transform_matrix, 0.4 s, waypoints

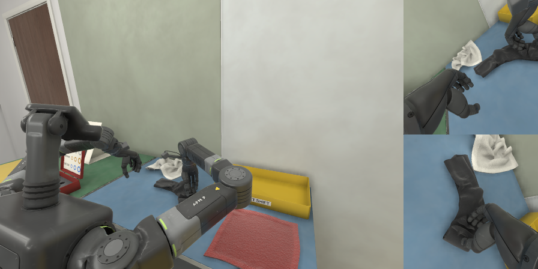R 555 -125 40, -38 -20 -90, 80 43 -43, 42, tips 15 17 125, 21 75 126, 4 73 125, -13 75 123, -29 77 110. L 488 121 131, 0 0 -100, -100 9 0, 44, tips 15 -17 124, 21 -76 125, 4 -77 125, -13 -77 122, -27 -79 110. Base. Camera -108 -483 523, 89 37 -27, 38 -93 -3
right matrix: -0.470 0.798 -0.377 0.555 0.882 0.426 -0.200 -0.125 0.001 -0.427 -0.904 0.040; gripper: 0.042; thumb: 0.015 0.017 0.125; index: 0.021 0.075 0.126; middle: 0.004 0.073 0.125; ring: -0.013 0.075 0.123; little: -0.029 0.077 0.110
left matrix: -0.089 -0.996 -0.001 0.488 -0.996 0.089 0.005 0.121 -0.004 0.002 -1.000 0.131; gripper: 0.044; thumb: 0.015 -0.017 0.124; index: 0.021 -0.076 0.125; middle: 0.004 -0.077 0.125; ring: -0.013 -0.077 0.122; little: -0.027 -0.079 0.110
base: 0.000 0.000 0.000

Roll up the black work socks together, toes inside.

right matrix: -0.464 0.834 -0.299 0.564 0.886 0.436 -0.158 -0.120 -0.002 -0.339 -0.941 0.044; gripper: 0.048; thumb: 0.015 0.015 0.124; index: 0.021 0.078 0.125; middle: 0.004 0.078 0.125; ring: -0.012 0.079 0.122; little: -0.027 0.080 0.109
left matrix: -0.089 -0.996 -0.002 0.489 -0.996 0.089 0.005 0.121 -0.005 0.002 -1.000 0.131; middle: 0.004 -0.076 0.125
